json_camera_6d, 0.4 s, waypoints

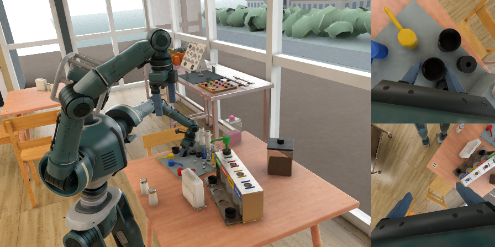R -63 -58 1033, 8 92 38, 30 -39 87, 110. L -11 185 2049, -28 80 53, 46 -37 80, 60. Base. Camera 1804, -8 -92 -38
{"right": {"position": [-0.063, -0.058, 1.033], "rotation": [-0.950, -0.042, 0.310, 0.301, -0.391, 0.870], "gripper": 0.110}, "left": {"position": [-0.011, 0.185, 2.049], "rotation": [-0.840, -0.472, 0.267, 0.465, -0.372, 0.803], "gripper": 0.060}, "base": [0.000, 0.000, 0.000]}

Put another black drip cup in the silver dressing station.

{"right": {"position": [-0.063, -0.058, 1.033], "rotation": [-0.950, -0.042, 0.310, 0.302, -0.391, 0.870], "gripper": 0.110}, "left": {"position": [-0.012, 0.185, 2.049], "rotation": [-0.839, -0.473, 0.268, 0.466, -0.372, 0.803], "gripper": 0.054}, "base": [0.000, 0.000, 0.000]}
